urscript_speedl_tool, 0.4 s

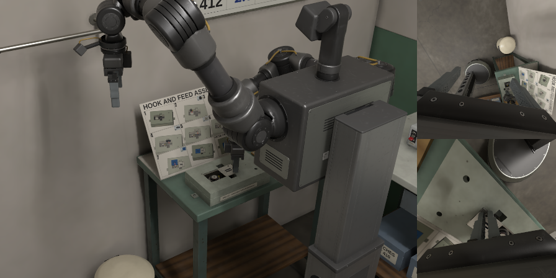R 121 1101 1622, 0 100 0, 2 0 -100, 8. L -236 621 1269, 0 100 0, -9 0 100, 110. Base. Camera 1169, 1 52 86, 100 -2 0

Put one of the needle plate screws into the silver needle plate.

speedl(in_tool([0.000, -0.001, 0.000, 0.01, 0.00, 1.99]), a=5) # right
rq_move(243) # right
speedl(in_tool([0.000, 0.000, 0.000, 0.00, 0.00, 0.00]), a=5) # left
rq_move(0) # left
set_base([0.000, 0.000, 0.000])
